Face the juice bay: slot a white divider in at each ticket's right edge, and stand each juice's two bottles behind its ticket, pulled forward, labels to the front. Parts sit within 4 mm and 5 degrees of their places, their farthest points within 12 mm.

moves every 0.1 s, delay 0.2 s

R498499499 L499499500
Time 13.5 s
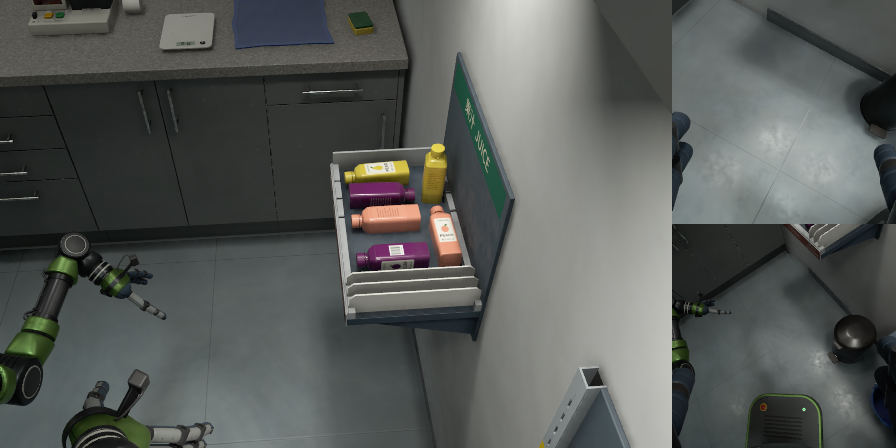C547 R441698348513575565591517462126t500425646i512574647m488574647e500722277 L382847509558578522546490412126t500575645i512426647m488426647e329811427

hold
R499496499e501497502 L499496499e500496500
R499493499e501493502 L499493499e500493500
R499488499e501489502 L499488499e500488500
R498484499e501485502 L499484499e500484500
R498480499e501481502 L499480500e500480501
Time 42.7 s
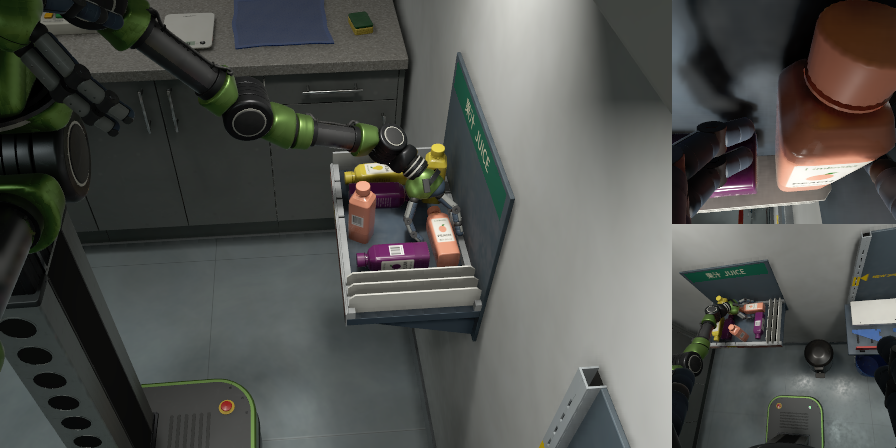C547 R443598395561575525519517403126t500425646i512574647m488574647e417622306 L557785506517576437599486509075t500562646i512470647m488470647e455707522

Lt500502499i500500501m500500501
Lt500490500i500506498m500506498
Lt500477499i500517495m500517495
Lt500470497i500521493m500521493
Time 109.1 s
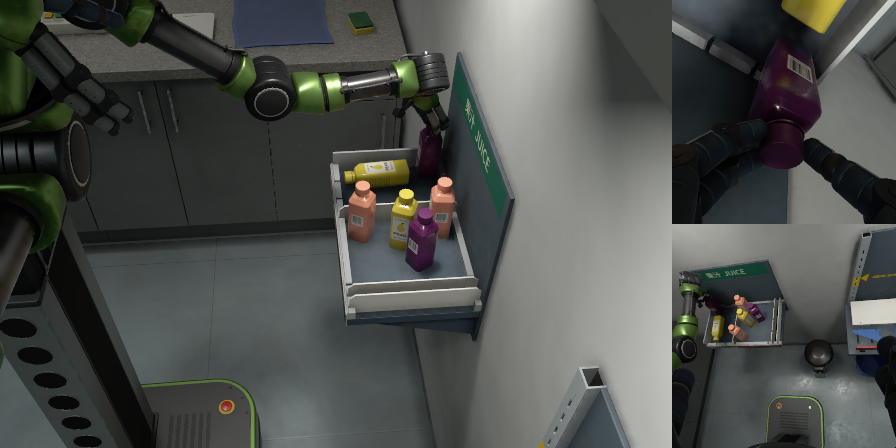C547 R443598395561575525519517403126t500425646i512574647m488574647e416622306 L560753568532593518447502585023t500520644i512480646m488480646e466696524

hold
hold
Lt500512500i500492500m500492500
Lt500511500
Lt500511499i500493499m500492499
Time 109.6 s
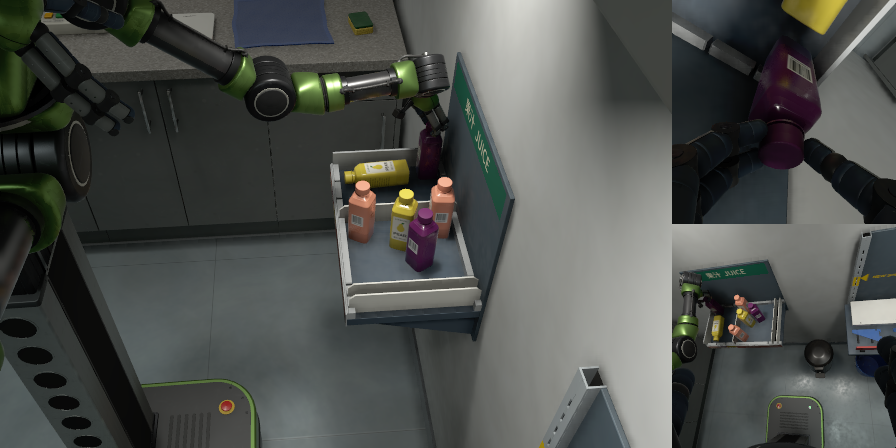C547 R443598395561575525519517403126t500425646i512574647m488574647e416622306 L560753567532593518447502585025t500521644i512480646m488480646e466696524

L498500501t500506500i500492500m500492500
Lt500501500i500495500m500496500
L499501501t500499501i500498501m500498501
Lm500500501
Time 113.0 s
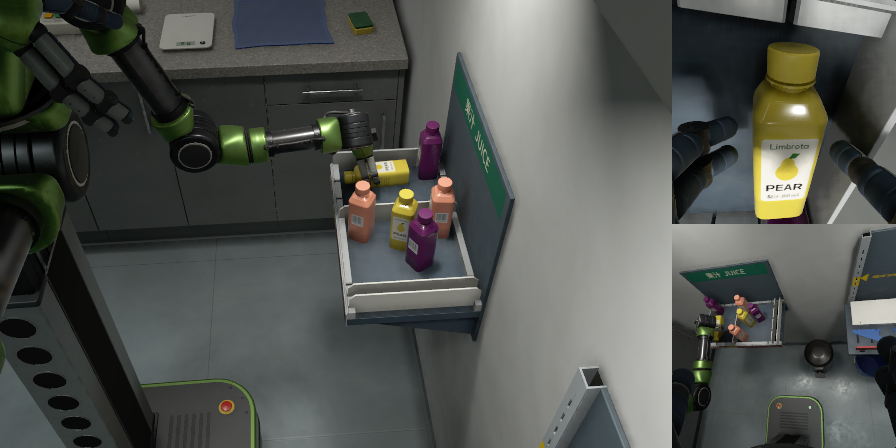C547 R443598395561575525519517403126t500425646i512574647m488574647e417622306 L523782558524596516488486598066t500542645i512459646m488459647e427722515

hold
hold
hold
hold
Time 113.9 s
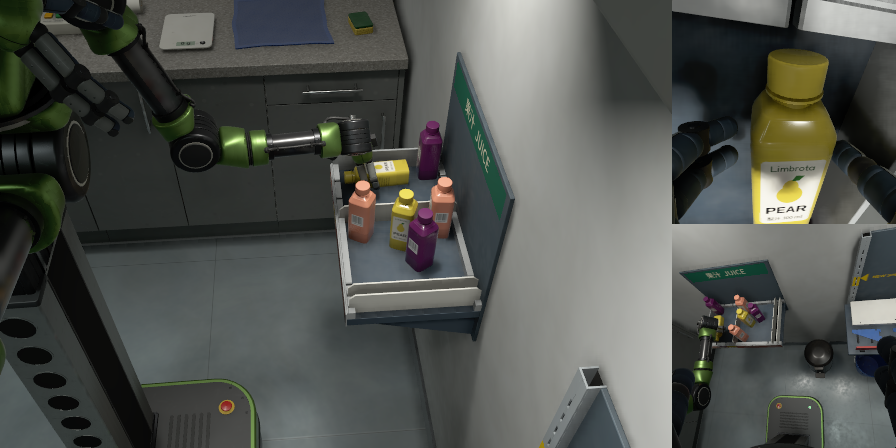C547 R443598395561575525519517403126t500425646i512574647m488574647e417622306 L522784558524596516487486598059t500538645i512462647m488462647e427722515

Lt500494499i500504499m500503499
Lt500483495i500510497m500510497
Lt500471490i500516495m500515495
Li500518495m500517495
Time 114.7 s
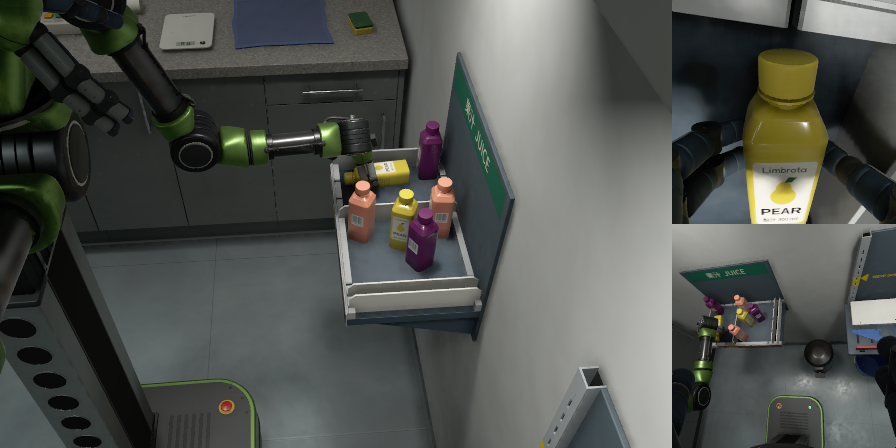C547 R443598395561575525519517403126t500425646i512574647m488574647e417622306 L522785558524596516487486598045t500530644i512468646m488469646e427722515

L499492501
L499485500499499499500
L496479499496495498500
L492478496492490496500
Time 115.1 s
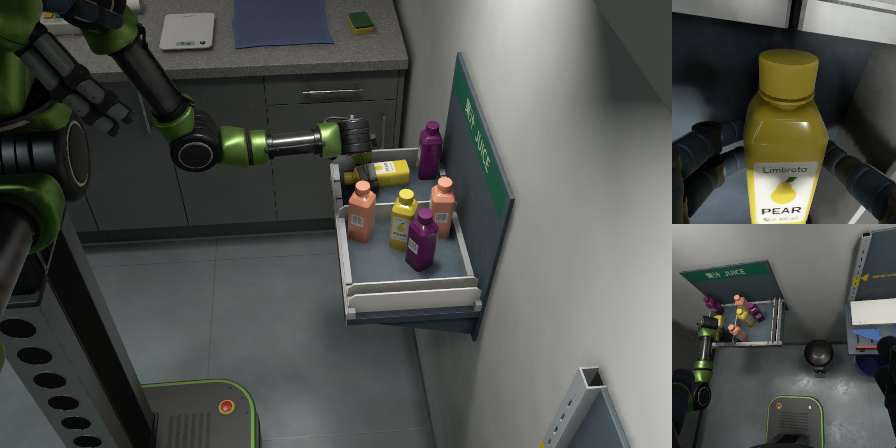C547 R443598395561575525519517403126t500425646i512574647m488574647e417622306 L522783558524596516487487598045t500530644i512468646m488469647e427722515

L483478491488485495500
L475480485485483493500
L465483478484483493500
L458487471484483493500
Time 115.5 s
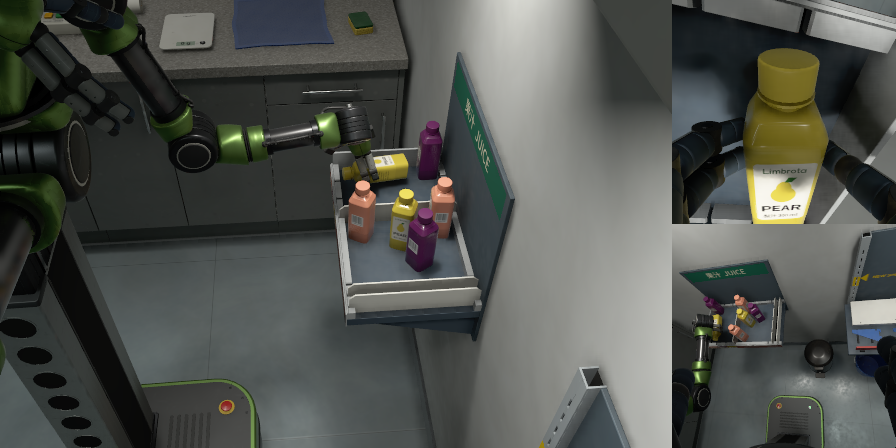C547 R443598395561575525519517403126t500425646i512574647m488574647e417622306 L520777555526596510475496597045t500530644i512468646m488469647e423723515

L452490465484483493500
L449492460483483493500
L448493457482484493500
L449494454482485493500
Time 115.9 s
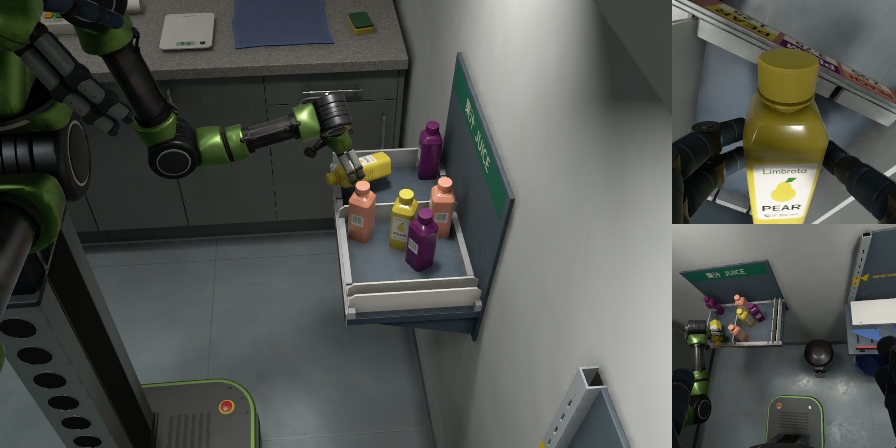C547 R443598395561575525519517403126t500425646i512574647m488574647e417622306 L506773545533594499457516589045t500530644i512468646m488469647e409726511

L453494453481485494500
L457493453481485495500
L463492454480486495500
L469490455480486496500
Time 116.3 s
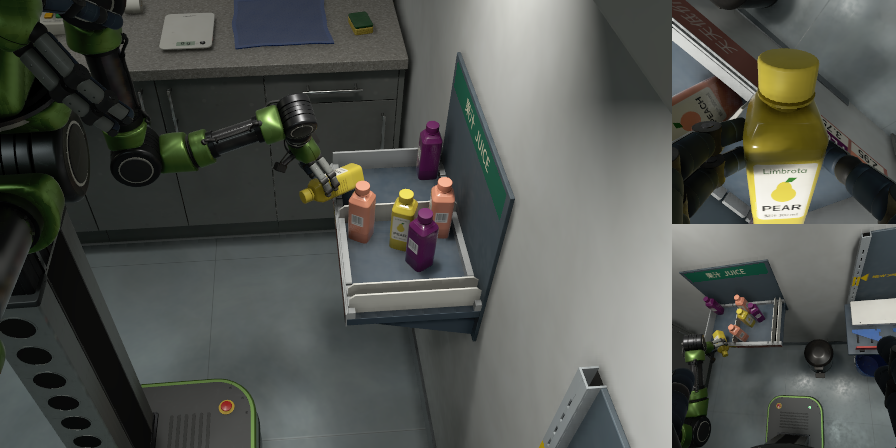C547 R442598395561575525519517403126t500425646i512574647m488574647e417622306 L490771530542590486445537575045t500531644i512468646m488469647e391726508

L476489456479487496500
L482488458479487497500
L487488460478487497500
L491488462478487498500
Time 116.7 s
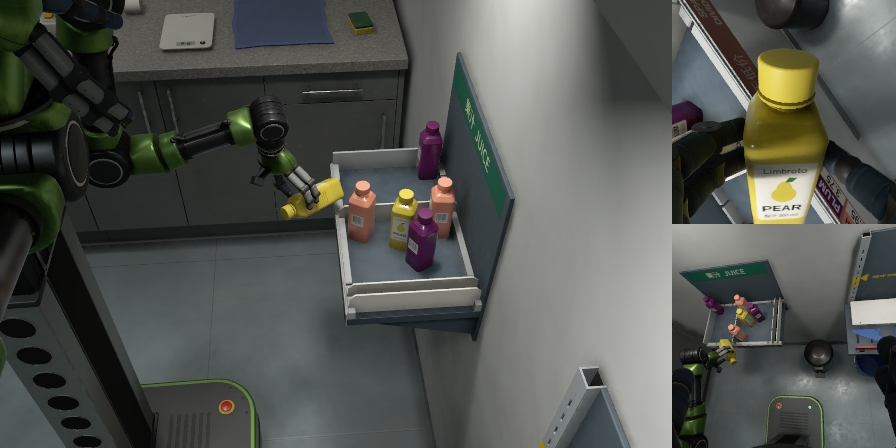C547 R442598395561575525519517403126t500425646i512574647m488574647e418622306 L480767513550582472435556551045t500531644i512468646m488469647e380724506

L495488465478488498500
L499488467478488498500
L502489470478488499500
L505489472478488499500
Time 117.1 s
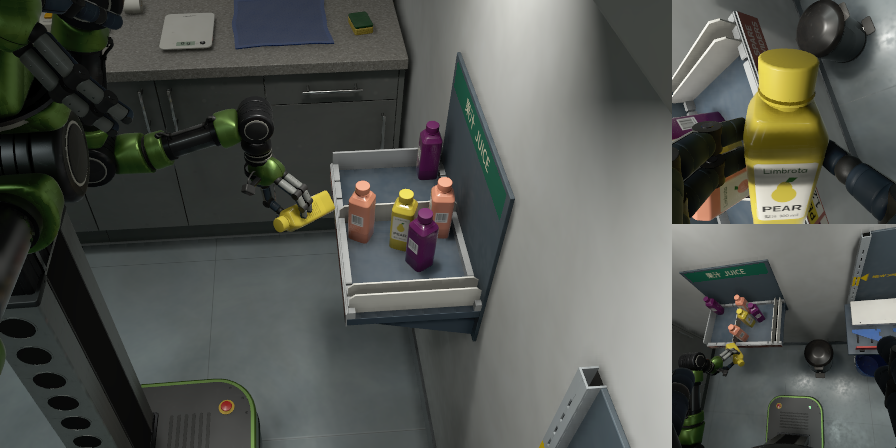C547 R442598395561575525519517403126t500425646i512574647m488574647e417622306 L478763500556573461431567526045t500531644i512468646m488470647e374723506

L508490475478489500500
L510491478478489500500
L513492481478489500500
L515493483478488500500
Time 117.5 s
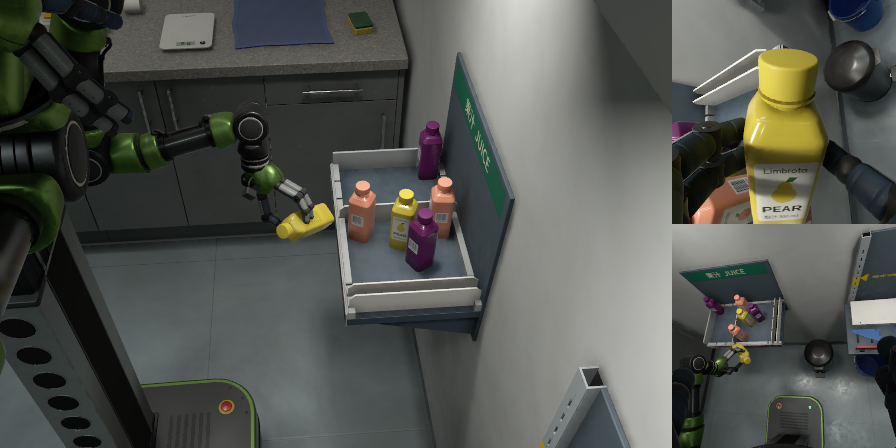C547 R442598395561575525519517403126t500425646i512574647m488574647e417622306 L480760491562563453429571502045t500531644i512468646m488470647e374723506

L517494486478488501500
L519495488478488501500
L521497490478489501500
L522498492478489502500
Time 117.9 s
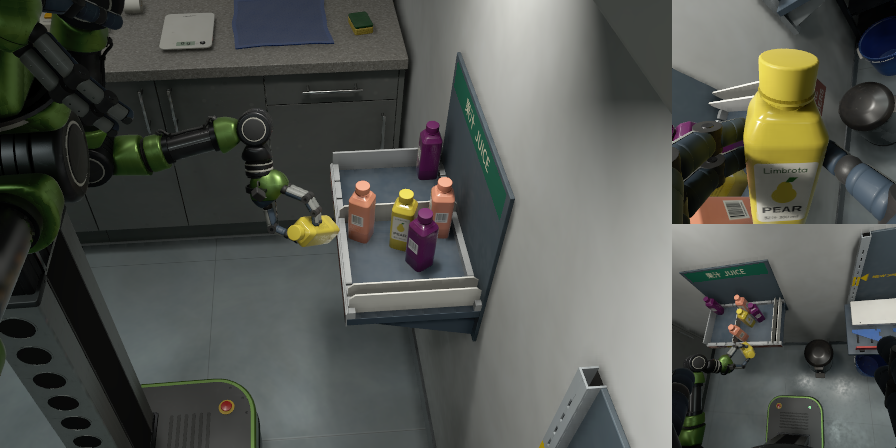C547 R442598395561575525519517403126t500425646i512574647m488574647e417622306 L486758485568551448430567475045t500531644i512468646m488470647e376724505

L523499495478488502500
L524499497479488503500
L525500498479488503500
L525501499479488504500
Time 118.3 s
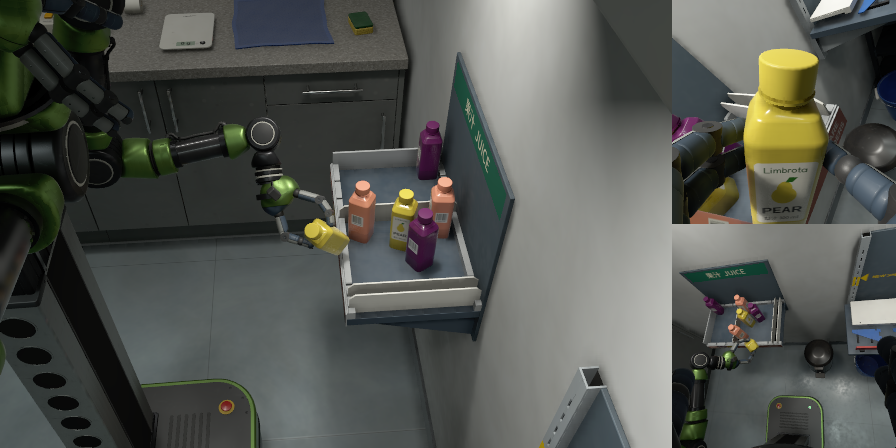C547 R442598395561575525519517403126t500425646i512574647m488574647e417622306 L494757482574540446434556450045t500531644i512468646m488470647e380725506

L526502501479488504500
L526503502479487505500
L526503503480487505500
L525503503480487506500
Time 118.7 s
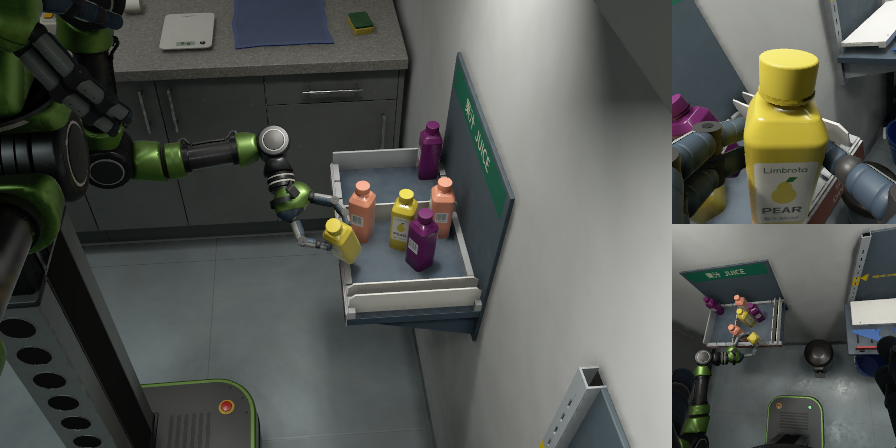C547 R442598395561575525519517403126t500425646i512574647m488574647e417622306 L503758481580531448440538430045t500531644i512468646m488469647e386726507

L524503504480487507500
L522504504481488507500
L516506504484490507500
L510507503488493507500
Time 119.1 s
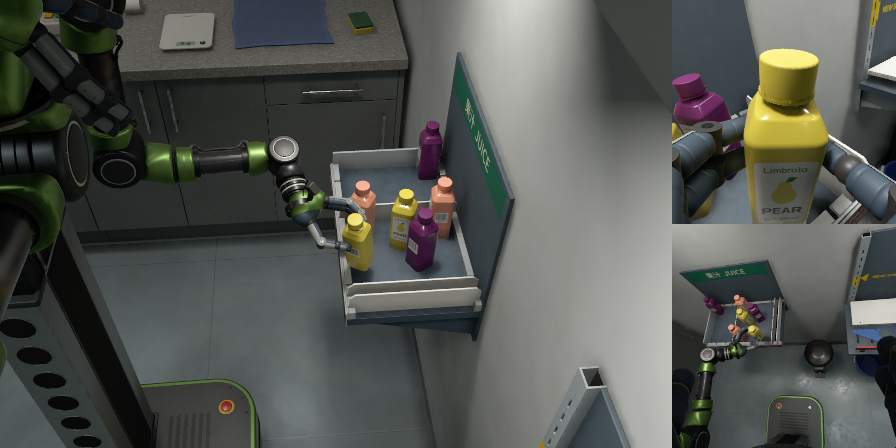C547 R443598395561575525519517403126t500425646i512574647m488574647e417622306 L512759482585525454450516415045t500531644i512468646m488469647e391726508

hold
L501502502497498502500
hold
hold
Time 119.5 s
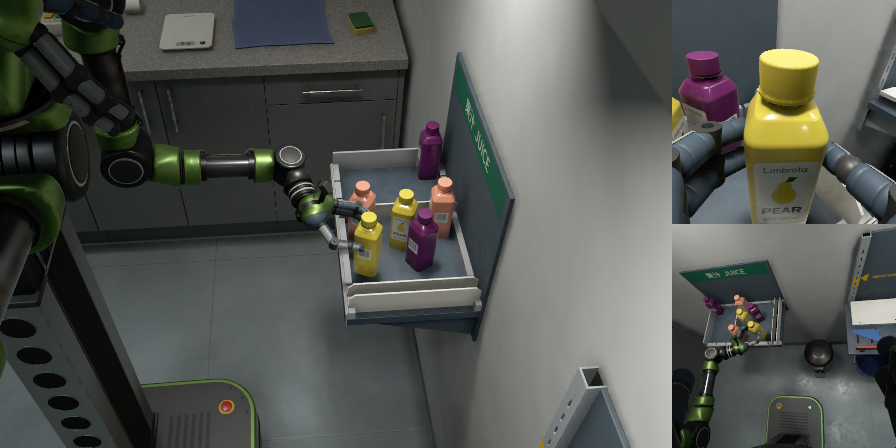C547 R443598395561575525519517403126t500425646i512574647m488574647e417622306 L516761483587526457456501410045t500531644i512468646m488469647e393726508

hold
L498506501501499500500
L498513501502498499500
L498516501
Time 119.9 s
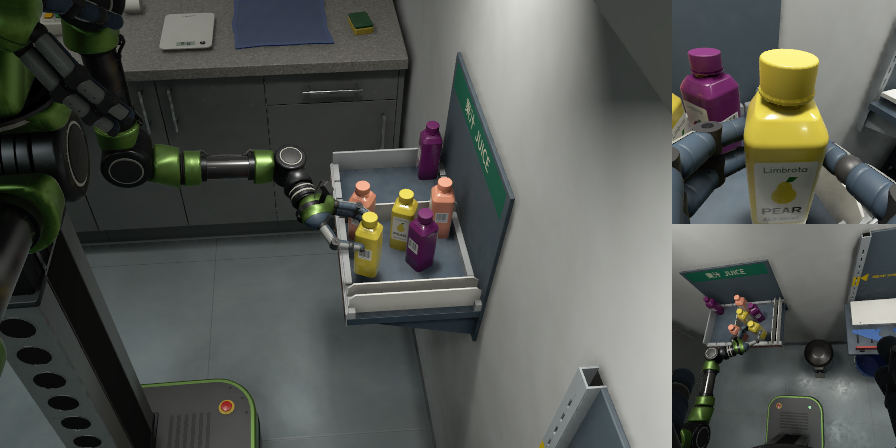C547 R443598395561575525519517403126t500425646i512574647m488574647e417622306 L516763483587526459457501410045t500531644i512468646m488469647e393726508

L498513501
L499509502
L499507501
L499504501
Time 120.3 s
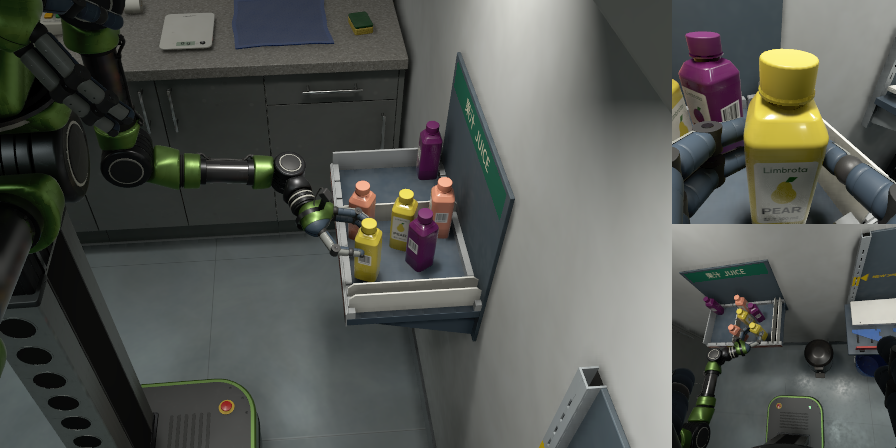C547 R443598395561575525519517403126t500425646i512574647m488574647e417622306 L516767483588526460458503409045t500531644i512468646m488469647e393726508

L498502501
hold
hold
Lt500496499i500497500m500496500
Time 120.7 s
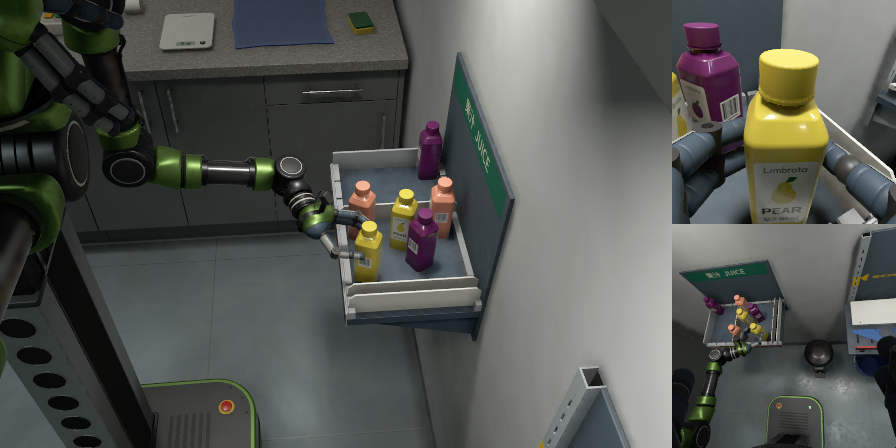C547 R443598395561575525519517403126t500425646i512574647m488574647e417622306 L516768483588526460458503409045t500531644i512468646m488469647e394726508

Lt500525500i500481501m500481501
Lt500527500
Lt500527499i500481499m500481499
L499501501t500509500i500493499m500492499
Lt500497500i500500499m500499499
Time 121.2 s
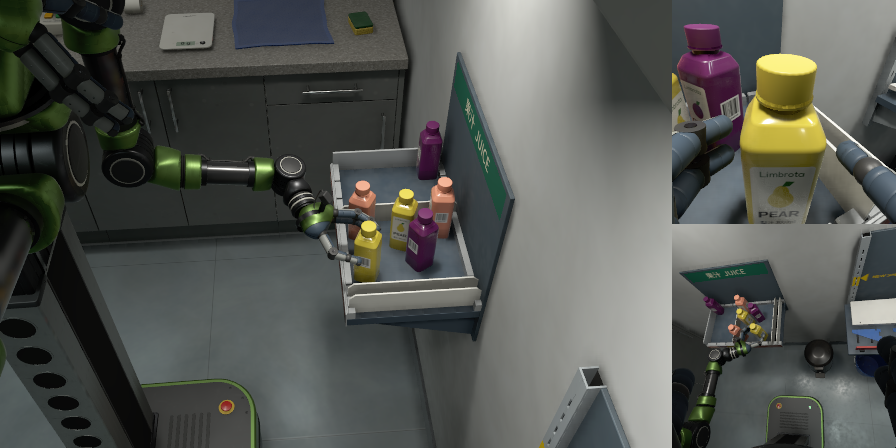C547 R442598395561575525519517403126t500425646i512574647m488574647e417622306 L516768483588526460458503409090t500557644i512449647m488450647e393726508

Lt500493501i500504500m500503500
Li500504500m500504500
hold
hold
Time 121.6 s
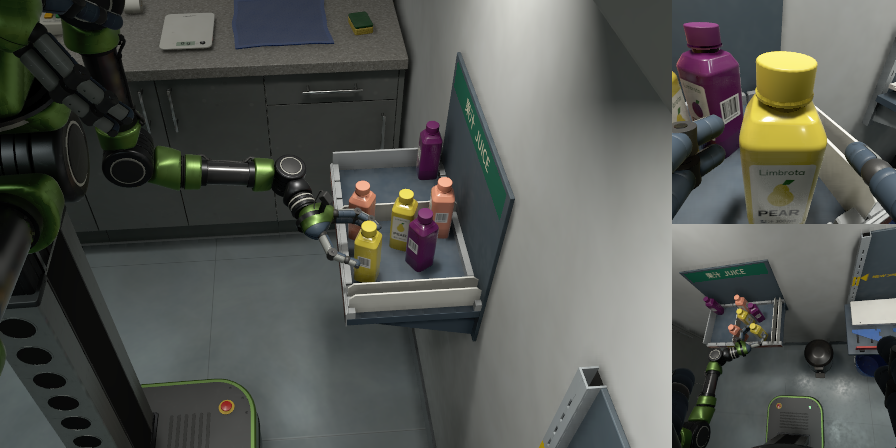C547 R442598395561575525519517403126t500425646i512574647m488574647e417622306 L516768483588526460458503409083t500551645i512451647m488451647e394726508

Li500501500
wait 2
L486494506t500491500i500508500m500508500
L473488510500500501500t500488500i500512500m500512500
L461482513501497504500t500488500i500512500m500512500
L458478510503495508500t500488500i500512500m500512500
L464473500505491512500t500488500i500512500m500512500
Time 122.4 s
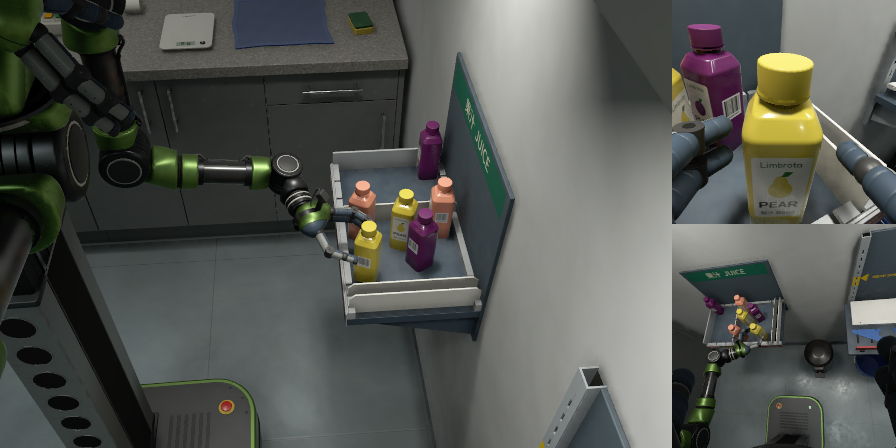C547 R443598395561575525519517403126t500425646i512574647m488574647e417622306 L510766485588528460458502409062t500541645i512462647m488462647e387726507

L474469488506489515500t500488500i500512500m500512500
L489464473506487516500t500488500i500512500m500512500
L502462462506487516500t500488500i500512500m500513500
L517464455506487515500i500508500m500507500
